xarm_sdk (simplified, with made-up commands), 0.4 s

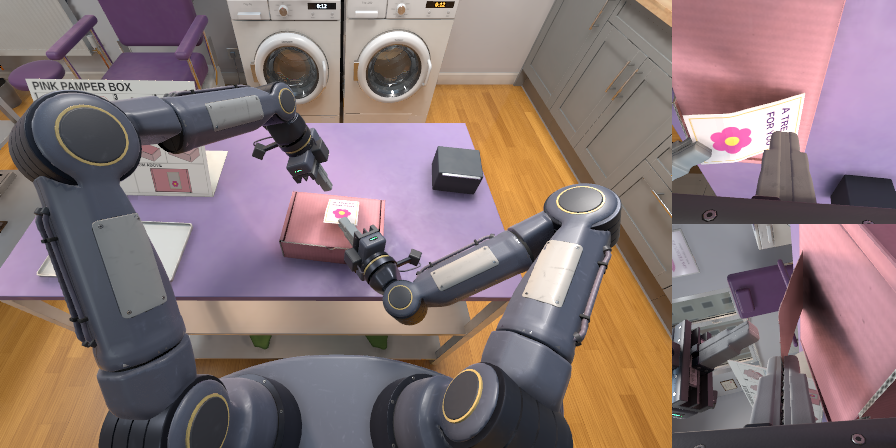R 443 -20 122, 87 47 -14, -17 2 -98, 0. L 533 21 151, -6 -42 -90, 99 -12 0, 0. Base. Head 0 55. Camera 46 -1 693, 57 0 -82, 0 -100 0
right.set_servo_cartesian([443.2, -20.2, 121.5, -98.3, 5.7, -62.4])
right.set_gripper_position(1)
left.set_servo_cartesian([533.3, 21.1, 151.1, -179.7, 25.2, 83.0])
left.set_gripper_position(0)
base.move(0.0, 0.0, 0.0)
head.move(-0.1, 55.0)

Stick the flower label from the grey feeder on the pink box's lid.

right.set_servo_cartesian([435.7, -18.9, 98.2, -98.4, 5.7, -62.4])
right.set_gripper_position(0)
left.set_servo_cartesian([534.0, -23.3, 116.5, -179.9, 25.1, 83.0])
head.move(0.1, 54.9)
